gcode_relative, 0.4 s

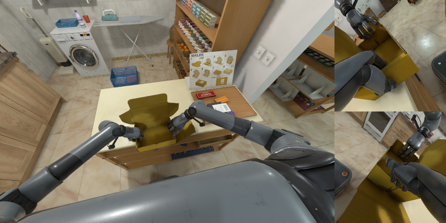R 429 -153 902, 2 1 -100, -4 100 1, 0, tips 67 95 79, 27 73 101, 6 75 107, -15 70 101. L 422 121 876, 1 0 -100, -4 100 0, 4, tips 19 -37 123, 24 -58 125, 6 -58 126, -13 -57 121. Base. Head -12 55. Camera 119 -15 1580, 56 -12 -82, -21 -98 0

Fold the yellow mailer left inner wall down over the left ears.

T1 G91 G1 X-1.7 Y-2.7 Z24.5
T2 G91 G1 X0.0 Y0.0 Z0.0 A0.0 B0.0 C0.0 S0.2
